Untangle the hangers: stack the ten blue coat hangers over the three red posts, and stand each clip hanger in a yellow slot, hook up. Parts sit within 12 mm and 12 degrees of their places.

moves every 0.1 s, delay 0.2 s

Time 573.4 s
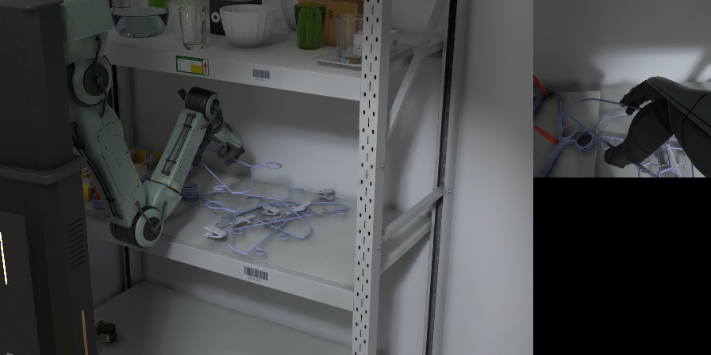C521 R463691798467587537585510551084t518507649i530616651m508605650r486552568e426700705

R482491560498520496500
R477493556499521496500
R470496548499522496500
R459499539500523495500
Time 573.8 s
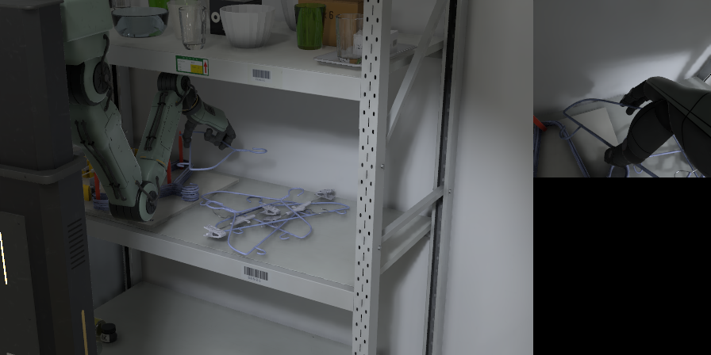C521 R456688823483589542597508522084t518507649i530616651m508605650r486552568e419691725

R452503532500524494500t503520500
R454505527500522494500
R460504523500519495500
R467503519500516496500
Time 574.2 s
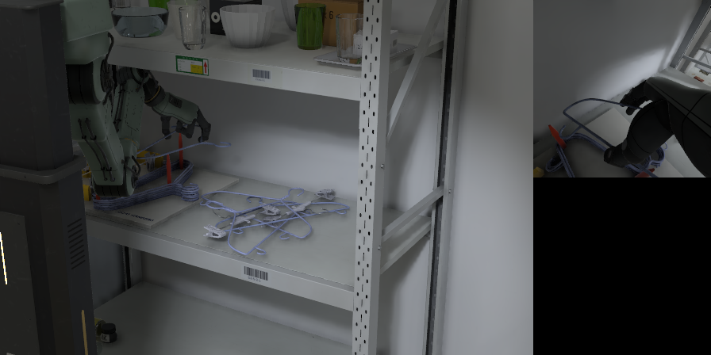C521 R438689839505590543599500487084t520507649i530616651m508605650r486552568e404682739

R477502513500511498500
R486501507500506499500
R495500503t500521499m500490499
hold
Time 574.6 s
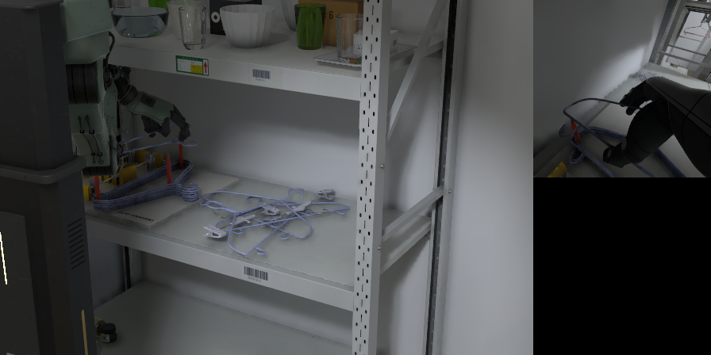C521 R427690845518589541595496469084t520507649i530616651m508604650r486552568e396673747

hold
hold
R500504500502500499500
R501509500503500498500
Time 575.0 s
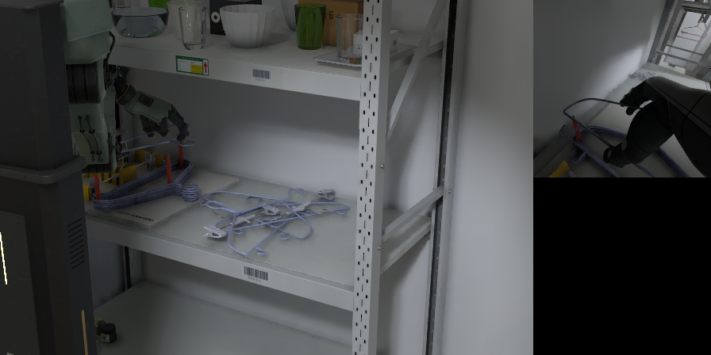C521 R427690845517589541595496469084t520507649i530616651m508604649r486552568e396673748

R501516500503499498500
R501521500
R501526500501500499500
R500528500500500498500
